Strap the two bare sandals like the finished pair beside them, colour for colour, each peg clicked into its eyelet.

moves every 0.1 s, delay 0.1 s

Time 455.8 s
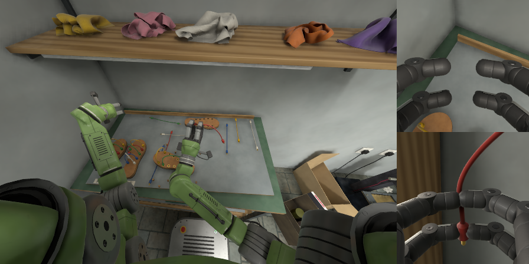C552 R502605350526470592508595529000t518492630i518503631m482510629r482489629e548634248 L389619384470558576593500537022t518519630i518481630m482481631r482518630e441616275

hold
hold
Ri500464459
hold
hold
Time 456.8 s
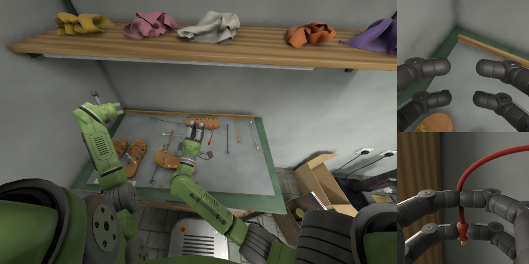C552 R502605350526470592508595529000t519492631i518503631m482510629r482489629e548634248 L389619384470558576593500537022t518519630i518481630m482481631r482518630e441616275

R500505496
R500512492
R499521486
R499529482
R499534480500500499500
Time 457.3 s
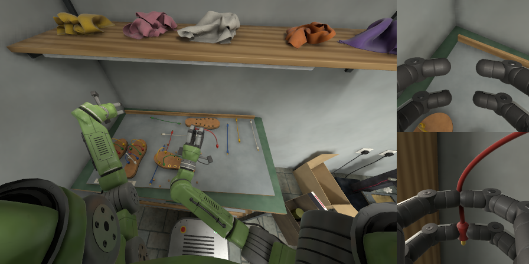C552 R502612346526470592508595529000t519492630i518503631m482510629r482489629e550635246 L389619384470558576593500537022t518519630i518481630m482481631r482518630e441616275

R499536481499501496500
R495537485495503488500
R491537491490505479500
R487537497485507470500
R484537501482508465500
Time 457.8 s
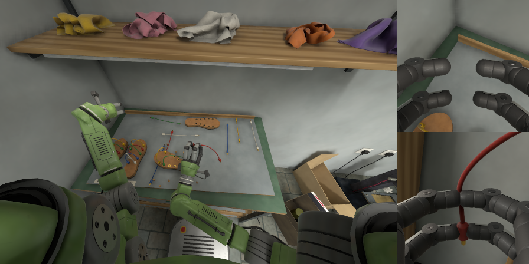C552 R499631340524473593530593519000t519492630i518503631m482510629r482489629e552638245 L389619384470558576593500537022t518519630i518481630m482481631r482518630e441616275

R483537502481509463500
R483536503482508464500
R483536504482508465500
R483534504483507466500
R487530505484505471500
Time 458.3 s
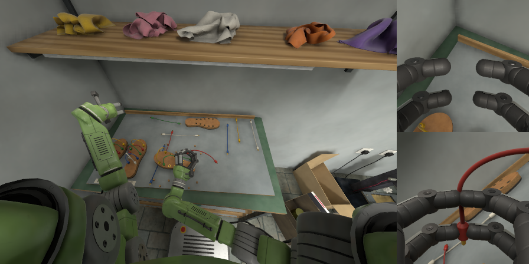C552 R490651342526488596581557485000t519492630i518504631m482510629r482489629e542638249 L389619384470558576593500537022t518519630i518481630m482481631r482518630e441616275

R491524505485502475500
R494518505485501477500
R496513503486500477500
R498507502488500481500
R499504501491500487500
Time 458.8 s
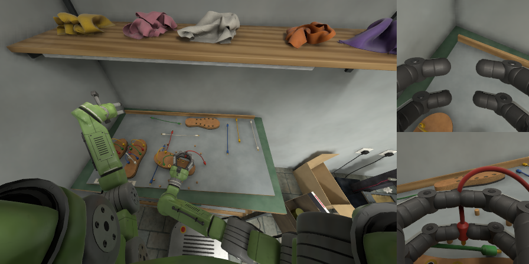C552 R485662344527500596596510473000t519492631i518504631m482510629r482489629e535636253 L389619384470558576593500537022t518519630i518481630m482481631r482518630e441616275

R500502500495500493500
R500500499
hold
hold
hold
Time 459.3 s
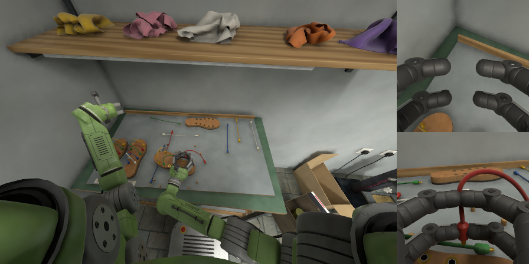C552 R485663344527504596596500473000t519492631i518504631m482510629r482489629e534635253 L389619384470558576593500537022t518519630i518481630m482481631r482518630e441616275

hold
R499497497500505501500
R498496495500511501500
R496496495501516500500
R497498496500518500500
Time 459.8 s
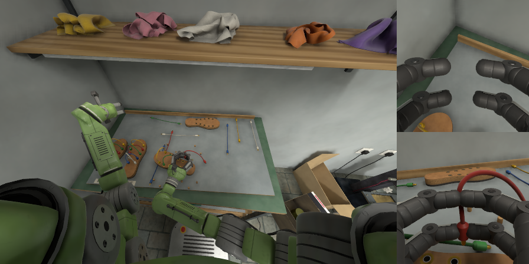C552 R484662343537504593593500463000t519492631i518504631m482510629r482489629e530634255 L389619384470558576593500537022t518519630i518481630m482481631r482518630e441616275

R498500498500513500500
R501502501500506500500
hold
hold
hold
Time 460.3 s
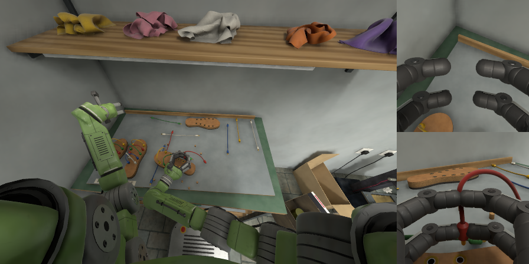C552 R485662343550503586586500450000t519492631i518504631m482510629r482489629e518631260 L390619384470558576593500537022t518519630i518481630m482481631r482518630e441616275

hold
hold
hold
R501500499
hold
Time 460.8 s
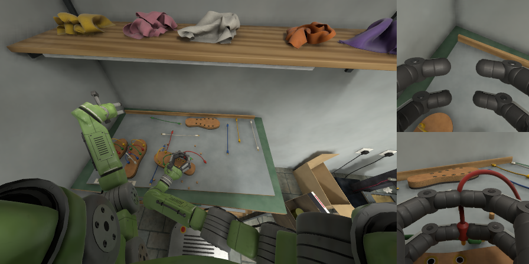C552 R485662343550503586586500450000t519492631i518503631m482510629r482489629e518631260 L389619384470558576593500537022t518519630i518481630m482481631r482518630e441616275

R501499498500501500500
R498497496500505500500
R495496495500509500500
R493497494500512500500
R494499495499513500500
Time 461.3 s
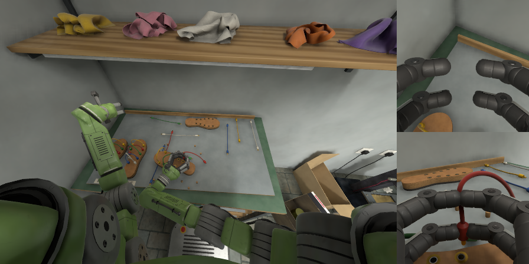C552 R483662342557503582582500443000t519492631i518503631m482510629r482489629e513629262 L389619384470558576593500537022t518519630i518481630m482481631r482518630e441616275

R497501497499509501500
R500502499500505501500
hold
hold
R502500499
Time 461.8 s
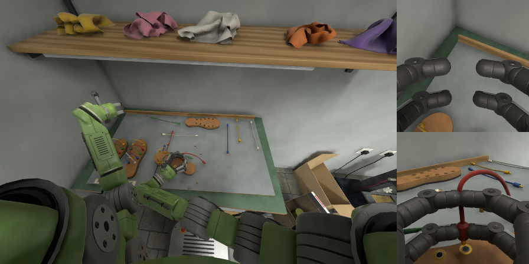C552 R482663341566504575575500434000t519492631i518503631m482510629r482489629e503624266 L390619384470558576593500537022t518519630i518481630m482481631r482518630e441616275

hold
hold
hold
hold
R501499499
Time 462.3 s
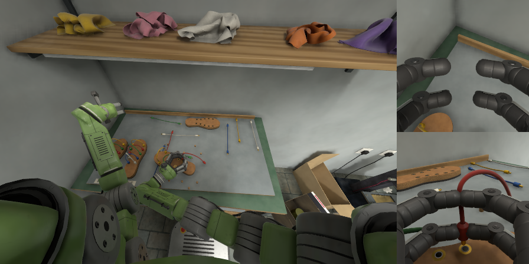C552 R482663341566504575575500434000t519492631i518503631m482510629r482489629e503624266 L389619384470558576593500537022t518519630i518481630m482481631r482518630e441616275

hold
R501501499
R501503499
R502506499500500499500
R502507499
R502509499
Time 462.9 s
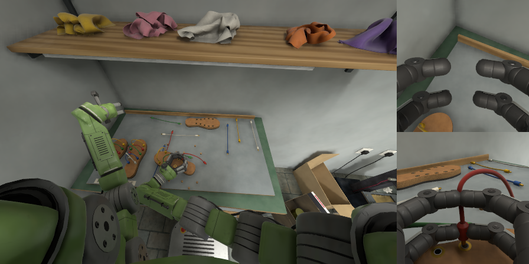C552 R482664341566503575575500434000t519492631i518503631m482510629r482489629e502624267 L389619384470558576593500537022t518519630i518481630m482481631r482518630e441616275

R502510499
R502511499499500500500
R503512499e498504501
R504513499
R504512500
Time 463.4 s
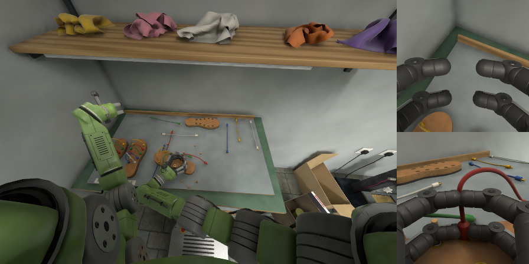C551 R481666342566505575575501434000t519492631i518503631m482511629r482490629e500623269 L389618385470557576593500537022t518519630i518481630m482481631r482518630e440616276

R504511500
Rm500463466
hold
hold
hold
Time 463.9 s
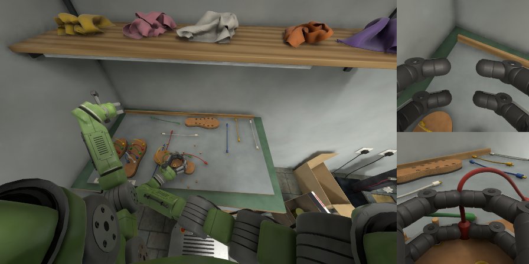C551 R481667342565506576576502435000t519492631i518503631m482511629r482491629e500624269 L389617385470557576593500537022t518519630i518481630m482481631r482518630e440616277

R505510500
R506511500
R506512500
R505513500
hold
hold
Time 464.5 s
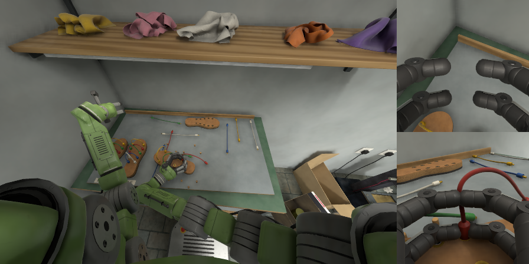C551 R481667343565507576576502435000t519492631i518503631m482511629r482491629e501624269 L389617385470557576593500537022t518519630i518481630m482481631r482518630e440616277

hold
R506513499
hold
R507513500
R508514501
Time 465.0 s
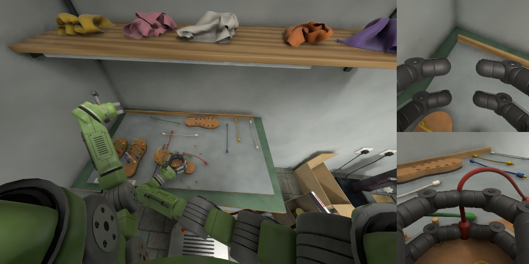C551 R481667343565507576576503435000t519492631i518503631m482511629r482491629e501624269 L389617385470557576593500537022t518519630i518481630m482481631r482518630e440616277

R509514502
R509514502
hold
R508514500
R507514500
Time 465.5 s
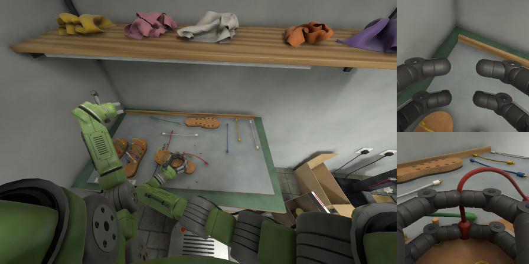C551 R481667343565507576576503435000t519492631i518503631m482511629r482491629e502625269 L389617385470557576593500537022t518519630i518481630m482481631r482518630e440616278

hold
hold
hold
R508512500t499526479i500464460r500534468
R508510500t499519484i500473473m500471477r500527478
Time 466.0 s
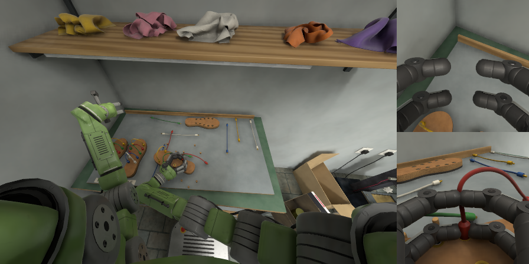C551 R481667343565507576576503435000t519492631i518503631m482511629r482491629e501624269 L389617385470557576593500537022t518519630i518481630m482481631r482518630e440616277

R507506501t500503494i500494491m500489493r500509494
R507503501t500491499i500512498m500505501r500493501
R507502501t500489499i500514498m500508501r500490501
R506501500t500489501i500516500m500509502r500489502
R504501498t500494501m500508502r500490503
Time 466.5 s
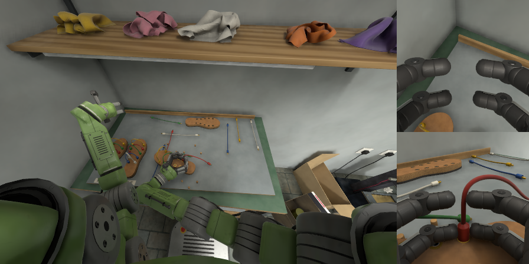C552 R483666342566506575575501434014t519484630i518514629m482516630r482486629e503625267 L389618384470558576593500537022t518519630i518481630m482481631r482518630e441616276

R501500496t500499500i500503501m500502501r500492502
R496499492t500501500i500499501
R492498488
R492498487i500498500
R494498490m500499500r500499500
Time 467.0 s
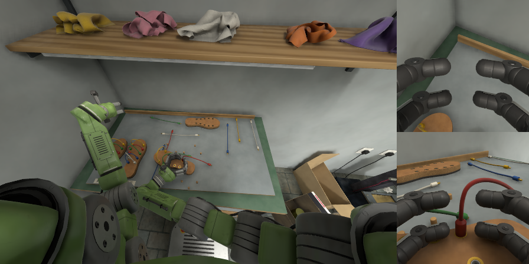C552 R481665338566504575575500434022t519481630i518519631m482519631r482478631e501624266 L389618384470558576593500537022t518519630i518481630m482481631r482518630e441616275

Rr500501500
R500499497
Rr500503500
Rr500503500
Rr500503500
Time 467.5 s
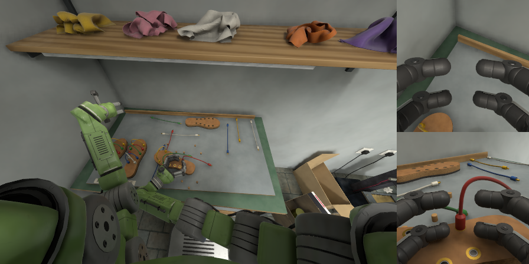C552 R480665337566504575575499434022t519481630i518519631m482519631r482479631e500623265 L390618384470558576593500537022t518519630i518481630m482481631r482518630e441616275

Rr500503499
hold
R502500499
hold
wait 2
R503500501
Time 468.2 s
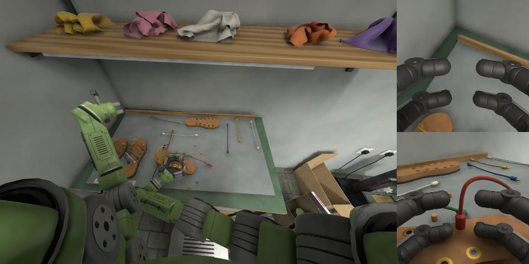C552 R480665337566504575575499434021t519481630i518519631m482519631r482482630e500623265 L390618384470558576593500537022t518519630i518481630m482481631r482518630e441616275

R504501504501500500500
R506501507
R508501508
R508501507
R506501505r500500501
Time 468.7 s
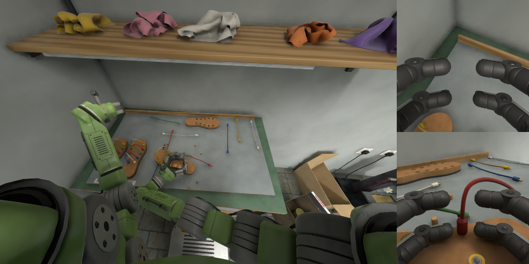C552 R481666339566504575575500434021t519481630i518519631m482519631r482482630e501624267 L390618384470558576593500537022t518519630i518481630m482481631r482518630e441616275

hold
R503500500
hold
Rt500505500i500495500m500495500r500506499
hold
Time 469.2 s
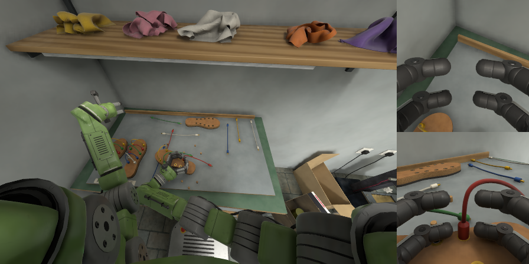C552 R482666341566504575575501434021t519481630i518519631m482519631r482481631e502624267 L390618384470558576593500537022t518519630i518481630m482481631r482518630e441616275

Ri500495500m500495499
Rt500503500i500495500m500495500r500505500
Rt500503500i500495500m500495500r500505500
Ri500495500m500499500r500505500
Rt500503500i500495500m500501499r500505500
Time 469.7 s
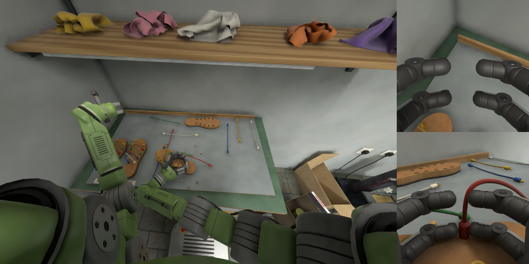C552 R483666341566504575575501434009t519487630i518512631m482513631r482488631e502624267 L390618384470558576593500537022t518519630i518481630m482481631r482518630e441616275

Rt500504500i500495500m500501499r500500499
Ri500495500r500500499
Rt500504500i500494499
Rt500504500i500494499
Rt500504500i500494499
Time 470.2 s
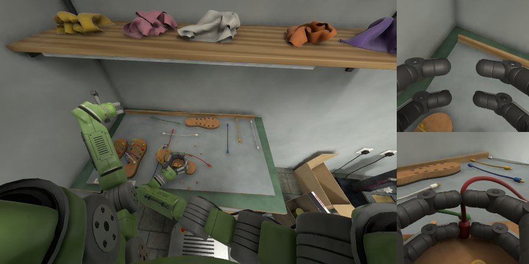C552 R483666341566504575575501434000t519492630i518506632m482514631r482488631e502624267 L389618384470558576593500537022t518519630i518481630m482481631r482518630e441616275

Rt500504500i500494499
Rt500505499
Rt500505499
Rt500506498
Rt500508494i500486490m500489495r500511494
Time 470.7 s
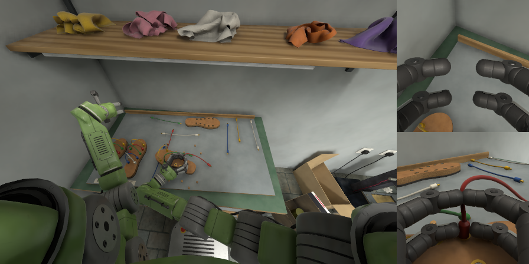C552 R483666341566504575575501434000t519494632i518506634m482514631r482488631e502624267 L389618384470558576593500537022t518519630i518481630m482481631r482518630e441616275

Rt500517485i500472476m500476483r500524482
Rt500524475i500463459m500466469r500534468
Rt500526473i500461455m500465465r500536464
Ri500462457
R501501498t498525475m500465466
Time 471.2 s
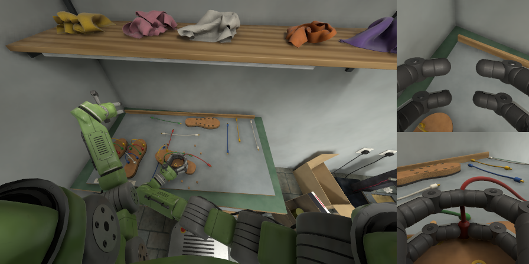C552 R483666341566504575575501434000t520496631i518505632m482512630r482489630e502624267 L389618384470558576593500537022t518519630i518481630m482481631r482518630e441616275

R501502498
R501502497
R500502497t501526475i500463458
R499502496
R499502495t503526475m500464465
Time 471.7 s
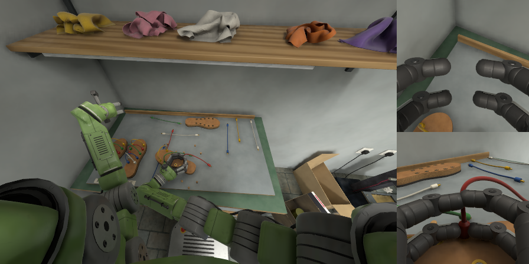C552 R482666341566504575575501434000t516496631i518504631m482512630r482490630e501624267 L389618384470558576593500537022t518519630i518481630m482481631r482518630e441616275

hold
hold
Rt498526475
hold
hold
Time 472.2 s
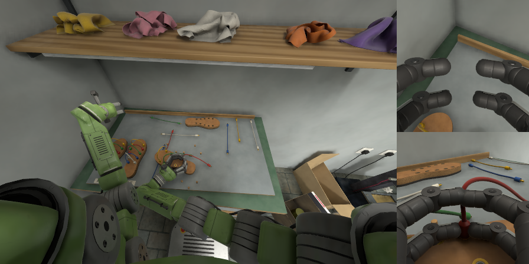C552 R482666340566503575575501434000t521496631i518504631m482512631r482490631e501624267 L389618384470558576593500537022t518519630i518481630m482481631r482518630e441616275

Rm500464464
hold
hold
hold
hold
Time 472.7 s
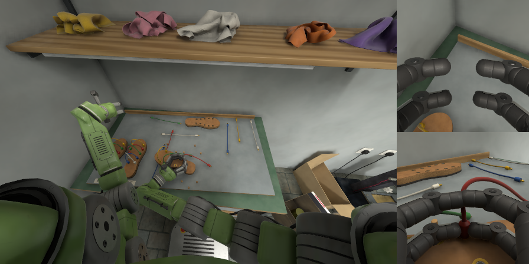C552 R481666340566504575575501434000t517496631i518504631m482512631r482490631e501624267 L389618384470558576593500537022t518519630i518481630m482481631r482518630e441616275

hold
R500502497
R500502496
hold
hold
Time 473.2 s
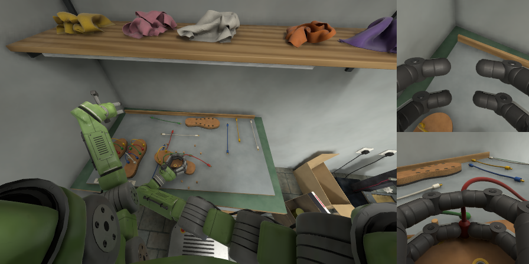C552 R481666340566503575575501434000t517496631i518504631m482512631r482490631e501624267 L389618384470558576593500537022t518519630i518481630m482481631r482518630e441616275

hold
hold
hold
R501505497
R501509497
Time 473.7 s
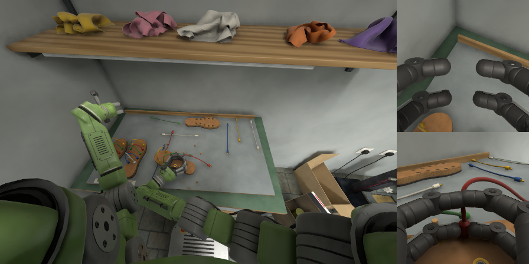C552 R481666340566503575575501434000t517496631i518504631m482512631r482490631e501624267 L389618384470558576593500537022t518519630i518481630m482481631r482518630e441616275

R502512497
R503514497r500535463
hold
hold
Rm500463463
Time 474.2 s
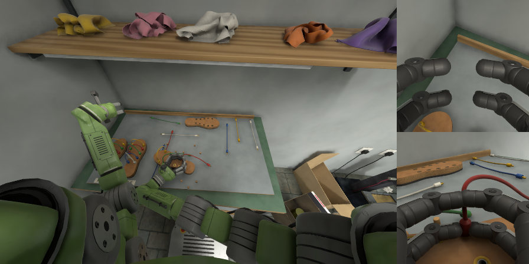C551 R480667342565505576576503435000t517496631i518504631m482513631r482491631e499624269 L389617385470557576593500537022t518519630i518481630m482481631r482518630e440616277

hold
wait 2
R504512497
R505513497
R506513498
hold
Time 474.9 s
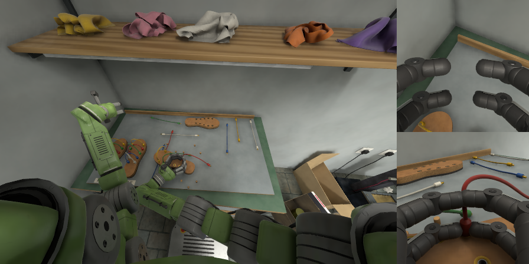C551 R480667342565505576576503435000t517496631i518504631m482513632r482492631e499624269 L389617385470557576593500537022t518519630i518481630m482481631r482518630e440616277

R505513497m500463462
hold
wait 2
R505514496
R506514496
R507514497
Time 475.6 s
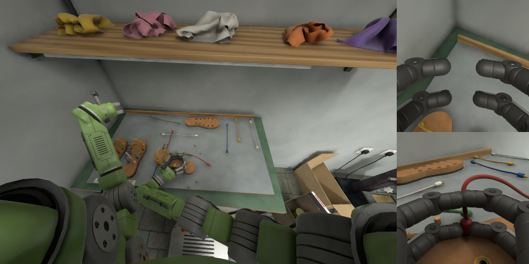C551 R480667342565505576576504435000t517496631i518504632m482513632r482492631e499624269 L389617385470557576593500537022t518519630i518481630m482481631r482518630e440616277

R508514498
R509515499
R509515500
R508515499
R508515498
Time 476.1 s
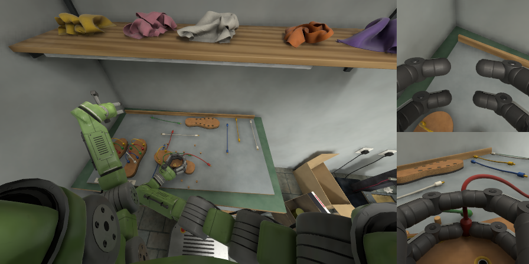C551 R480667342565506576576504435000t517496631i518504632m482513632r482492631e500625269 L389617385470557576593500537022t518519630i518481630m482481631r482518630e440616277

hold
hold
R508515497
hold
Rt501525476i500463459m500464463r500533464
R508513498t501518483i500471472m500470474r500526475
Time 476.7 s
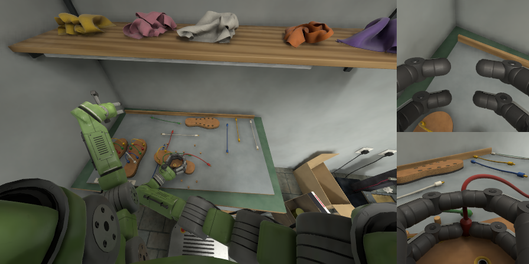C551 R480667342565506576576504435000t517496631i518504632m482513632r482492631e500624269 L389617385470557576593500537022t518519630i518481630m482481631r482518630e440616277

R508511498t501501495i500493491m500488491r500508492
R507507498t500487500i500512498m500504498r500492499
R507503498t500486501i500516499m500506499r500489500
R506502498t500489502i500517501m500508500r500489500
R504501498i500514502m500507501r500489501
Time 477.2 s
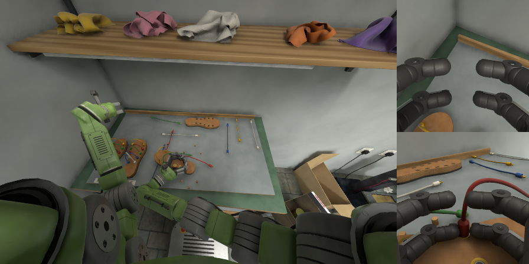C552 R482666341565506575575503434014t518484631i518514629m482516630r482487629e502625267 L389618384470558576593500537022t518519630i518481630m482481631r482518630e441616276

R502501498i500504501m500502501r500490502
R500500496i500499501r500491502
R496499492i500496500
R492498488i500497500m500499500
R492498488
